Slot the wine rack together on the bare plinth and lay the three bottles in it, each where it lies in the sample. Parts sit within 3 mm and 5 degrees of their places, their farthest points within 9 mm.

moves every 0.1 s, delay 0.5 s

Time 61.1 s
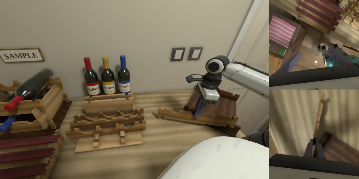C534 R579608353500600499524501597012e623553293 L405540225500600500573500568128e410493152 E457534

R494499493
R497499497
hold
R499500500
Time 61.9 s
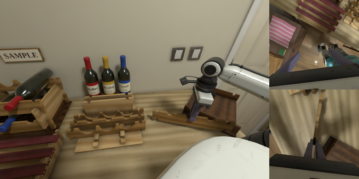C534 R571608348500600500528500596012e623553294 L405540225500600500573500568128e410493152 E457534

R504502486500497501500
R505503481500496502500e507499477
R506504476501495503500
R507505474500494503500
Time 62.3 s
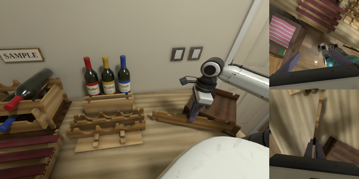C534 R571608347499600500528500596012e623553294 L405540225500600500573500568128e410493152 E457534

R507505474500494503500
R506505474500494502500e504499466
R506505475500494502500e503493467
R506506477500495502500e501493469
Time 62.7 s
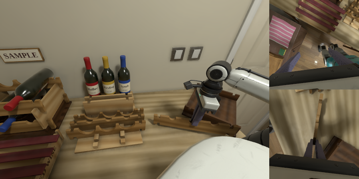C534 R573609341498600500524500597012e624553287 L405540225500600500573500568128e410493152 E457534

R504506483500496502500
R502506490
R501506495500499500500
R501506498
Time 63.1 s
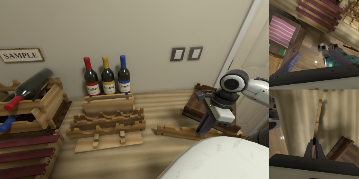C534 R576612329493600501514500599012e627554272 L405540225500600500573500568128e410493152 E457534

R501504500
R500502501
R500501500
hold
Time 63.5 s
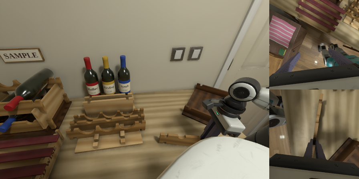C534 R577614323491600501510500600012e627552262 L405540225500600500573500568128e410493152 E457534

hold
R500500500
hold
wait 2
R500500500500500500516
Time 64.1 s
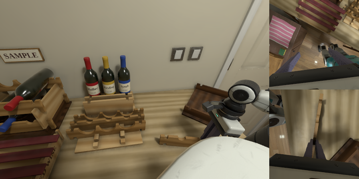C534 R578616323491600501509500600012e627552261 L405540225500600500573500568128e410493152 E457534

hold
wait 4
R500499500
R500497500
R501493501500501500500
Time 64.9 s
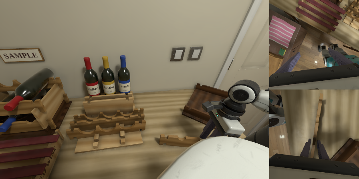C534 R578616323491600501509500600028e627552261 L405540225500600500573500568128e410493152 E457534

R502487503500503500500
R504483507499507499500
R508483513499512498500
R513487521499516497500e501498519
R519492529498520497500e501498524
R523496535499522497500e500495526
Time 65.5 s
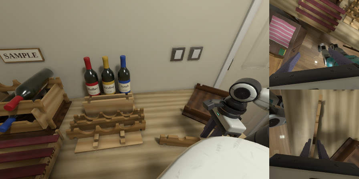C534 R578614323491600501510500599028e627552261 L405540225500600500573500568128e410493152 E457534

R526499538499519496500e500493526
R528500539500515497500e498494526
R528502539500511498500e497496525
R525504535500507498500e496498524
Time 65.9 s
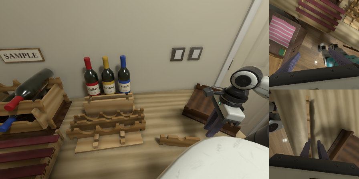C534 R582607330495600501530501595028e627550266 L406540225500600500573500568128e410493152 E457534

R520505529501503498500
R515505522501501499500
R510504513
R505503506
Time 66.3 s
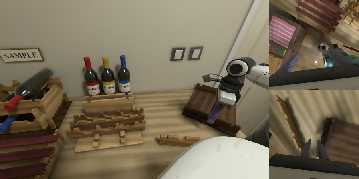C534 R594606347498600500555501584028e627548278 L405540225500600500573500568128e410493152 E457534

R501502502
R500501500
hold
hold
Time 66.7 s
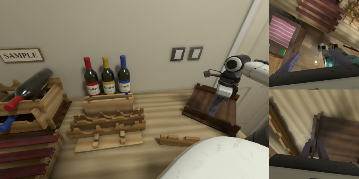C534 R602608358500600499559501581028e625546287 L405540225500600500573500568128e410493152 E457534

R499504500
R499509499
R499516499
R499521499
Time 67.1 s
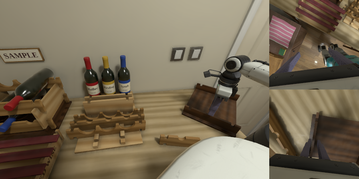C534 R602609359500600500559500581028e625546288 L405540225500600500573500568128e410493152 E457534

R500522500e500505498
R500520500
R500514500
R500508500
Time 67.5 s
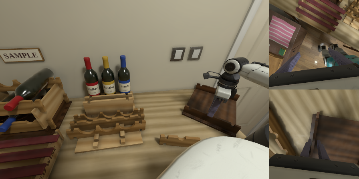C534 R602612359500600500559500581028e625546288 L405540225500600500573500568128e410493152 E457534

hold
hold
R500500500501500500472
hold
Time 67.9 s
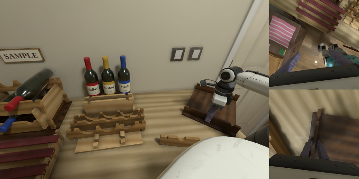C534 R602621359500600500559500581028e625548288 L405540225500600500573500568128e410493152 E457534

hold
hold
hold
hold
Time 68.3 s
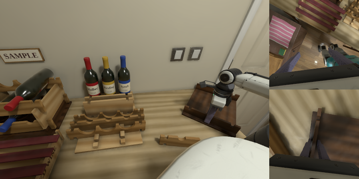C534 R602623359500600500559500581028e625548288 L405540225500600500573500568128e410493152 E457534

R500500501500500500500
hold
hold
R497500501500501500500
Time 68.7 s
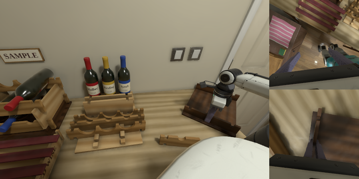C534 R602623359500600500559500581012e625548287 L405540225500600500573500568128e410493152 E457534

R493500502500503500500
R488500503500505500500
R483500504500507500500
R479499505500509500500
R476499505500511500500
R474500505500511500500
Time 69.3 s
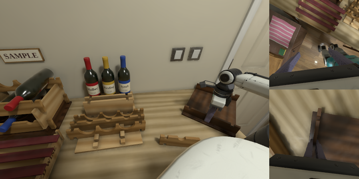C534 R601623359500600500560500580012e625548288 L405540225500600500573500568128e410493152 E457534

R471499505500512500500e494502516
R470499506500512500500
R470499506501512500500
R471500505501511500500
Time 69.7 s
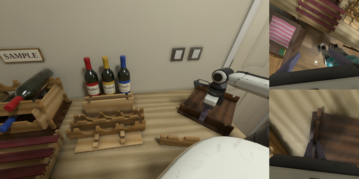C534 R594623361500600500568500574012e624548291 L405540225500600500573500568128e410493152 E457534

R471499505500510500500
R470499506500509500500
R470499506501509500500
R470499507501509500500
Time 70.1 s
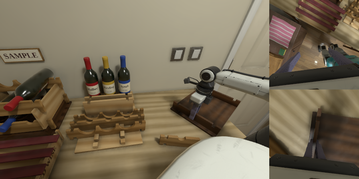C534 R582623363500600500579500562012e621547298 L405540225500600500573500568128e410493152 E457534

R470499507501508500500
R471499506500508500500
R471499506500508500500
R470499506501507500500
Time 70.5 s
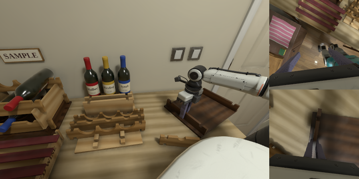C534 R569623366500600500587500549012e617545307 L405540225500600500573500568128e410493152 E457534

R471499506501507500500
R472499506501507500500
R475498505500506500500
R478498505500504500500
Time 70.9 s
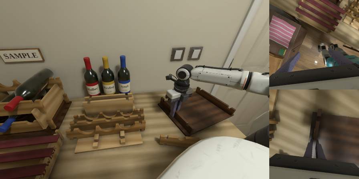C534 R557623368500600500592500538012e611543316 L405540225500600500573500568128e410493152 E457534

R482498504500503500500
R486498503500503500500
R490498502
hold
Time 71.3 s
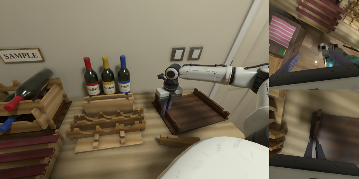C534 R546623370500600500596500529012e604541324 L405540225500600500573500568128e410493152 E457534

R498498500
hold
hold
hold
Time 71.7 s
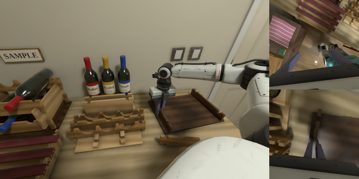C534 R538623372500600500597500523012e598540329 L405540225500600500573500568128e410493152 E457534

hold
R501497500
hold
R501497500
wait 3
R500498500500500499516
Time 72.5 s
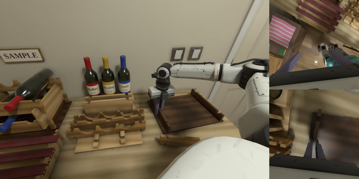C534 R537623372500600500597500523012e597540330 L405540225500600500573500568128e410493152 E457534

hold
hold
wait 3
R501499500500500500500
R501495499
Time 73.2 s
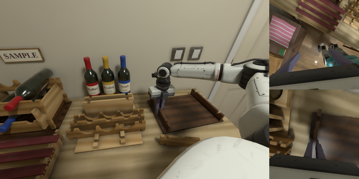C534 R537622372499600500597501523012e597540330 L405540225500600500573500568128e410493152 E457534

R500488498
R501481498500498500500
R503477493500495500500
R506474487500490500500
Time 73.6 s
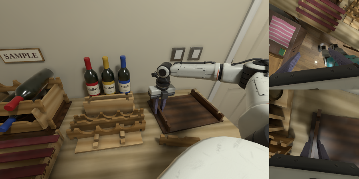C534 R537622373500600500597500523028e597540330 L405540225500600500573500568128e410493152 E457534

R511477479500484500500
R515482472500479499500
R520488467500476499500e523510475
R525493465499475500500e524515470
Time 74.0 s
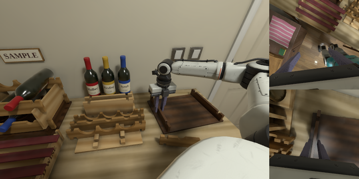C534 R537617372500600500597500524028e598540329 L405540225500600500573500568128e410493152 E457534

R529496464499475500500e527517464
R531499463499474500500e525517460
R533501462499474499500e523517456
R532501462499474499500e521511453
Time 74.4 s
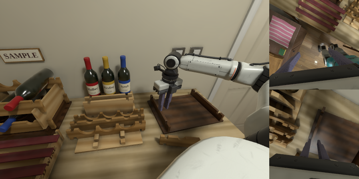C534 R541608365499600501591500541028e606541323 L405540225500600500573500568128e410493152 E457534

R532501463499474499500e520498449
R532501465499475499500e517494446
R528502470499477500500e511493450
R522503476499481500500e507491458
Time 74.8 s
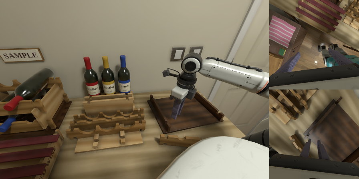C534 R554604348499600501565500576028e617548307 L405540225500600500573500568128e410493152 E457534

R516504483500487499500e503491470
R509504490500492499500e501496483
R504503495e500499493
R501502498499499500500e500500499
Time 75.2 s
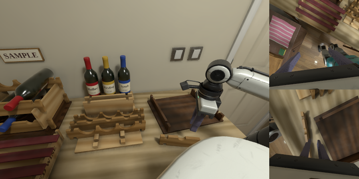C534 R566605333500600501536499593028e626549284 L405540225500600500573500568128e410493152 E457534

Re500500501
R500500501500500500500
hold
R500502500
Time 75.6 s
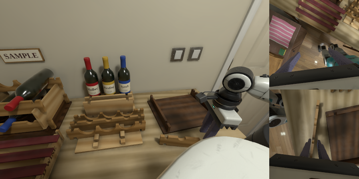C534 R576607324500600501510499599028e628547270 L405540225500600500573500568128e410493152 E457534

R500505499
R500511499
R500518499
R500523500
R500526500
